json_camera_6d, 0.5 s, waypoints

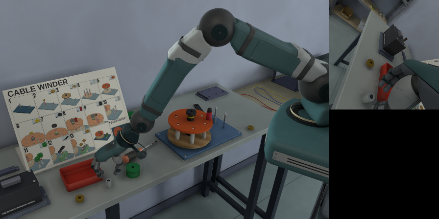R -190 214 1072, -6 79 60, -99 4 -15, 31, tips 15 24 124, 24 70 125, 6 70 125. Base. Camera 787, 3 -87 -49
{"arm": {"position": [-0.190, 0.214, 1.072], "rotation": [0.145, 0.605, -0.782, -0.988, 0.042, -0.151], "gripper": 0.031, "thumb": [0.015, 0.024, 0.124], "index": [0.024, 0.070, 0.125], "middle": [0.006, 0.070, 0.125]}, "base": [0.000, 0.000, 0.000]}

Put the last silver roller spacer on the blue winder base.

{"arm": {"position": [-0.194, 0.249, 1.092], "rotation": [0.145, 0.606, -0.782, -0.988, 0.042, -0.151], "gripper": 0.031, "thumb": [0.015, 0.024, 0.124], "index": [0.024, 0.070, 0.125], "middle": [0.006, 0.070, 0.125]}, "base": [0.000, 0.000, -0.001]}
